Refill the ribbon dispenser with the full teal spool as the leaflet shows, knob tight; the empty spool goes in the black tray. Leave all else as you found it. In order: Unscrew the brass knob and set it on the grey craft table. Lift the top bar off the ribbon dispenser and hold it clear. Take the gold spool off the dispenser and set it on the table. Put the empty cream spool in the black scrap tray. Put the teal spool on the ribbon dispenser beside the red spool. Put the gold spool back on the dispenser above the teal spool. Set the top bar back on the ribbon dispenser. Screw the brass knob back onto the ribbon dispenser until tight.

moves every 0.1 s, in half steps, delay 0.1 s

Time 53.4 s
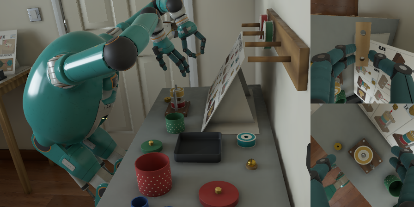C522 R507588547529592525566500425102t500441646i512560647m488560647e469546462 L537587597536593488591463480018t500518645i512482646m488483646e499538677

Rt500502500i500497500m500497500
Rt500508501i500491501m500491501
Rt500497499i500501499m500501499
Rt500509500i500493500m500493500
Rt500496499i500502499m500502499
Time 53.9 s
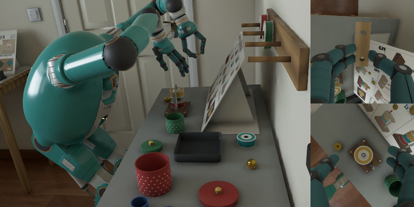C522 R507588547529592525566500425091t500447646i512555647m488555647e469547462 L537587597536593488591463480018t500518645i512482646m488483646e499538677

R500502500t500504500i500495500m500495500
Rt500497499i500500499m500500499
Rt500506500i500494500m500494500
Rt500500499i500498500m500498500
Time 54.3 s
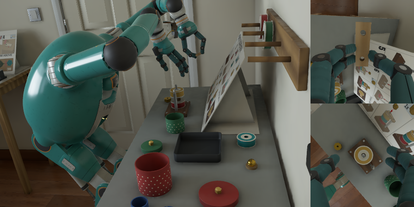C522 R507588547529592525566500425081t500451646i512549647m488549647e469547462 L537587597536593488591463480018t500518645i512482646m488483646e499538677

R500502500t500504500i500496500m500496500
Rt500513500i500489500m500489500
Rt500502500i500497500m500497500
Rt500508500i500492500m500492500
R500502500t500495500i500501500m500501500
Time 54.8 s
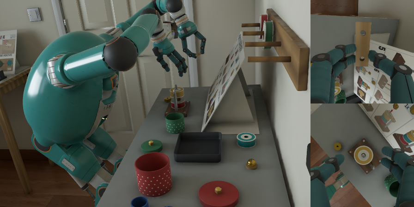C522 R507588547529592525566500425069t500457646i512543647m488543647e469547462 L537587597536593488591463480018t500518645i512482646m488483646e499538677

R500506500t500498500
R500520500
R500534500
R500540500
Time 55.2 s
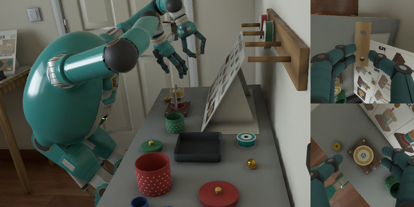C522 R506592547529592525566500425071t500455646i512544647m488544647e470549462 L537587597536593488591463480018t500518645i512482646m488483646e499538677

R501536498
R500522500
hold
hold
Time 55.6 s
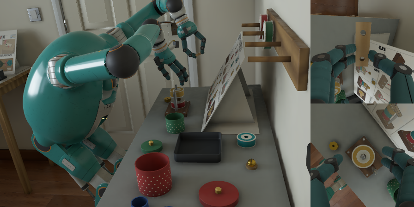C522 R506598547529592525566500425072t500455646i512544647m488544647e470552461 L537587597536593488591463480018t500518645i512482646m488483646e499538677

hold
R499514497
R499530494
R499540494
R499542497
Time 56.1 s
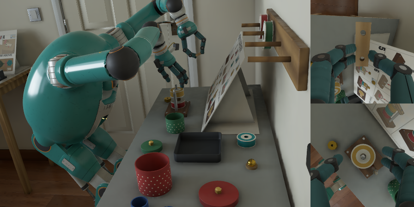C522 R506602547529592525566500425072t500455646i512544647m488544647e470555460 L537587597536593488591463480018t500518645i512482646m488483646e499538677

R500540500
R500534500
R500518500501502498500
hold
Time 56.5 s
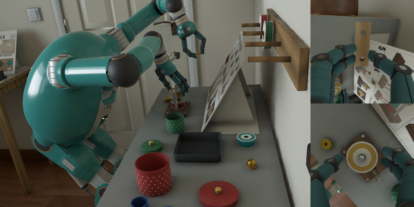C522 R506610547529592525565500424072t500455646i512544647m488544647e470559460 L537587597536593488591463480018t500518645i512482646m488483646e499538677

R500500500500500500500
Rt500504500i500496500m500496500
Rt500512500i500488500m500488500
hold
Rt500501500i500499500m500499500
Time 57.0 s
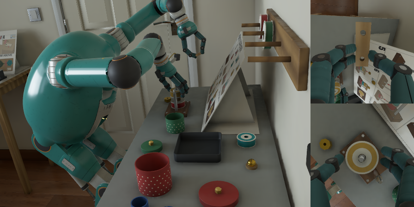C522 R506610547529592525565500424058t500462646i512537647m488537647e470559460 L537587597536593488591463480018t500518645i512482646m488483646e499538677

Rt500505499i500497499m500497499
Rt500511498i500493499m500493499
Rt500518496i500487498m500486498
hold
Rt500516496i500488498m500487498
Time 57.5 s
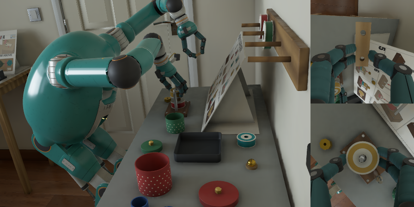C522 R506610547529592525565500424050t500466645i512533646m488533647e470559460 L537587597536593488591463480018t500518645i512482646m488483646e499538677

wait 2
R500486500
R500470500
R500456500
R498450499e494468501
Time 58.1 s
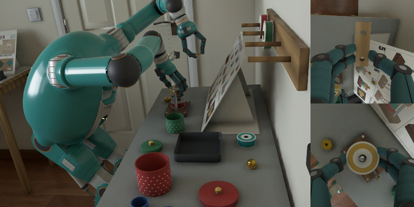C522 R506605547529592525565500424050t500466645i512533646m488533647e470556460 L537587597536593488591463480018t500518645i512482646m488483646e499538677

R498448499e495466504
R501448503e496470502
R504448508
R510452517 Li500516493m500515494
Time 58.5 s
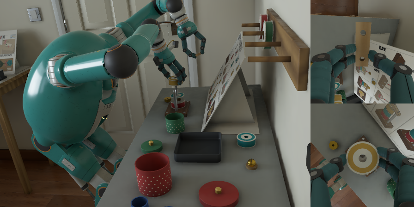C522 R506594547529592525565500424050t500466645i512533646m488533647e469549461 L537587597536593489591463480018t500518645i512482646m488483646e499538677

R522494539500498500500
R534540560
R540566569500498500500
R540570566500498500500
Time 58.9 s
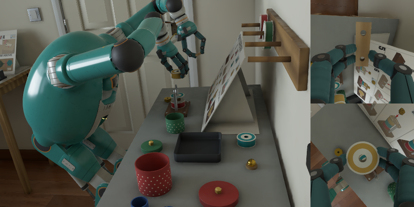C522 R512596557529592525566500425050t500466645i512533646m488533647e478552472 L537587597536593489591463480018t500518645i512483645m488483646e499538677

R538570565
R536570564501498498500e534532560
R530572552e524536546
R521572536501498498500
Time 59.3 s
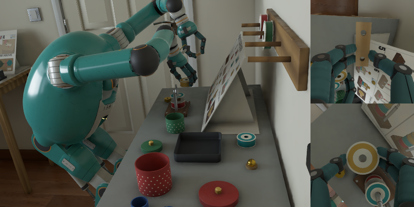C522 R520611571528592526567500426049t500466645i512533646m488533647e485560484 L537587597536593489591463480018t500518645i512483645m488483646e499537677

R510564517
R502550504
R500536500
R500526500
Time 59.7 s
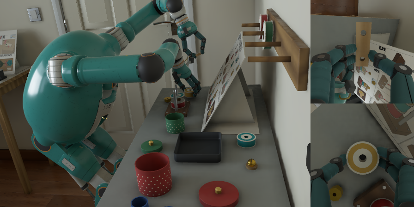C522 R522624574528592526568500426049t500466645i512533646m488533647e487567486 L537587597536593489591463480018t500518645i512483645m488483646e499537677

R500514500
hold
hold
Rt500508499i500494499m500493499
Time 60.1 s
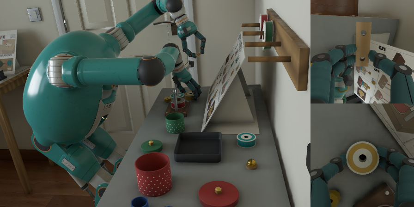C522 R522626574529592526567500426049t500466645i512533646m488533646e487568486 L537587597536593488591463480018t500518645i512483645m488483646e499537677

Rt500499500i500499500m500499500
Rt500499500i500502500m500502500
Rt500498500i500503500m500503500
Rt500497500i500504500m500504500
Rt500493500i500508500m500509500
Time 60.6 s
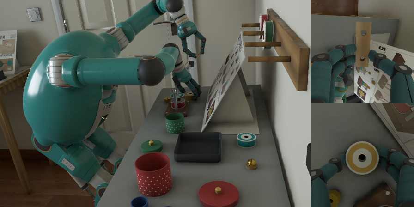C522 R522626574529592526568500426054t500463646i512535646m488534646e487568486 L537587597536593488591463480018t500518645i512483645m488483646e499537677

Rt500491500i500509500m500512500
Rt500494500m500513500
Rm500511500
R501502498m500508500
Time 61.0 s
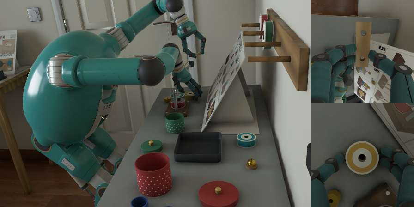C522 R522626574529592526568500426071t500455646i512543647m488544646e487568486 L537587597536593488591463480018t500518645i512483645m488483646e499537677

R501494498
R501480498m500503501
R500460500m500498501
R497442498m500495500
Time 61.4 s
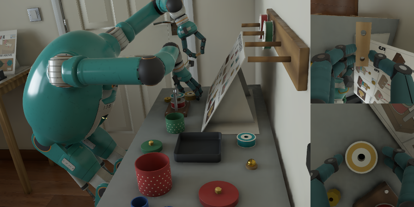C522 R522624574529592526567500426075t500455646i512544646m488550646e487566486 L537587597536593488591463480018t500518645i512483645m488483646e499537677

R490434486m500494500
R483432471499496502500
R474436453499494502500
R464440439499494502500
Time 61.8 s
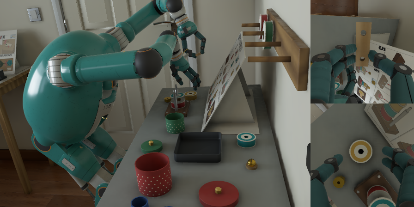C522 R519609569528592527569500427072t500455646i512544646m488545647e483558480 L537587597536593488591463480018t500518645i512483645m488483646e499537677

R460444431499492502500e460466434
R459446428499492502500e454466437
R460452431498492503500e451470440
R462462435498492503500e451478444
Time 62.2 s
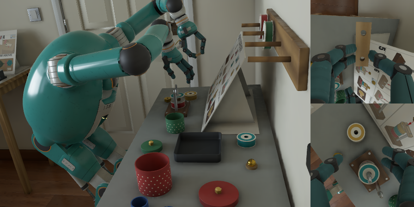C522 R511597554526593527573500431072t500455646i512544646m488544647e474551466 L537587597536593488591463480018t500518645i512483645m488483646e499537677

R472484452e465498459
R489510478e483506479 L500498500
R498522496e497510493
hold
